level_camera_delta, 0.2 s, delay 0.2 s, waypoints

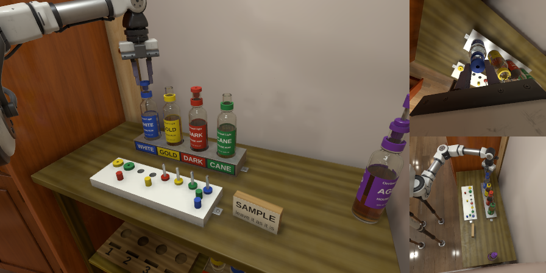R -203 202 759, 0 100 1, 95 0 33, 30. Base. Camera 457, -2 48 88, 100 4 0

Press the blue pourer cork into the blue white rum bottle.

R500498500500500501470 B500500500
